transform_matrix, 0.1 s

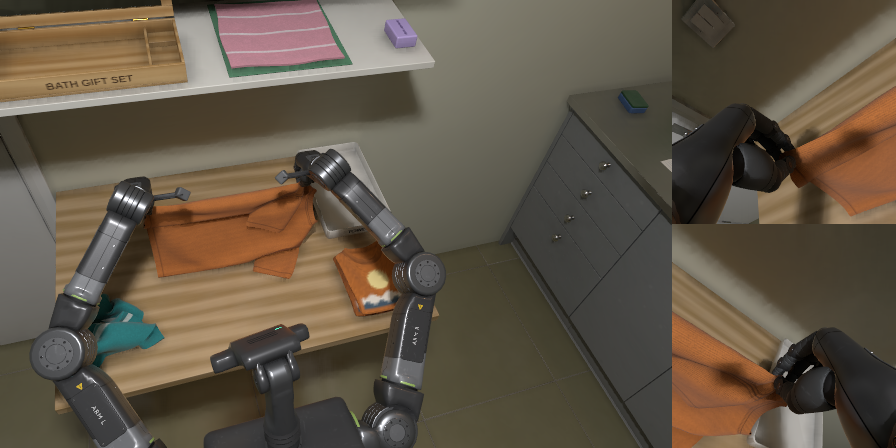R 720 -203 245, 15 0 -99, 99 0 15, 0, tips 17 48 121, 23 59 125, 4 55 124, -12 53 122, -27 55 109. L 719 181 244, 16 0 -99, -99 0 -16, 0, tips 17 -44 122, 22 -58 125, 4 -54 124, -12 -52 122, -28 -54 109. Base. Camera -181 93 1244, 58 -26 -77, -30 -95 9
right matrix: 0.001 0.988 0.155 0.720 1.000 -0.001 0.000 -0.203 0.000 0.155 -0.988 0.245; gripper: 0.000; thumb: 0.017 0.048 0.121; index: 0.023 0.059 0.125; middle: 0.004 0.055 0.124; ring: -0.012 0.053 0.122; little: -0.027 0.055 0.109
left matrix: 0.002 -0.988 0.155 0.719 -1.000 -0.003 -0.001 0.181 0.001 -0.155 -0.988 0.244; gripper: 0.000; thumb: 0.017 -0.044 0.122; index: 0.022 -0.058 0.125; middle: 0.004 -0.054 0.124; ring: -0.012 -0.052 0.122; little: -0.028 -0.054 0.109
base: 0.000 0.000 0.000

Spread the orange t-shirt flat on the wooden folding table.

right matrix: 0.000 0.988 0.155 0.740 1.000 0.000 0.000 -0.203 0.001 0.155 -0.988 0.230; thumb: 0.019 0.068 0.110; index: 0.020 0.042 0.119; middle: 0.004 0.051 0.121; ring: -0.012 0.054 0.122
left matrix: 0.003 -0.988 0.154 0.738 -1.000 -0.004 -0.006 0.181 0.006 -0.154 -0.988 0.229; thumb: 0.019 -0.066 0.110; index: 0.020 -0.042 0.118; middle: 0.004 -0.050 0.121; ring: -0.012 -0.053 0.122; little: -0.028 -0.055 0.109
